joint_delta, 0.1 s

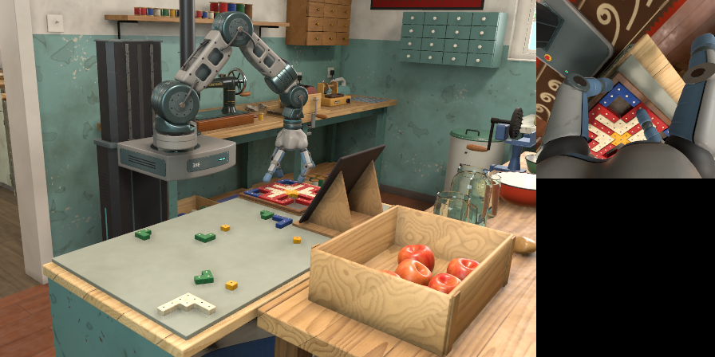R joints 40 -107 33 107 0 40 67, 339 247 47, 0 0 -100, 100 0 0, 62, tips 0 -41 158, 121 0 141, 0 40 157, -122 0 140. Torso joints 588. Base. Camera 1306 -1052 507, -61 74 -28, 77 64 3

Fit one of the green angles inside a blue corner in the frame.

R500500500500500500500501t500501500i503500498m500500500r498500498 B500500500
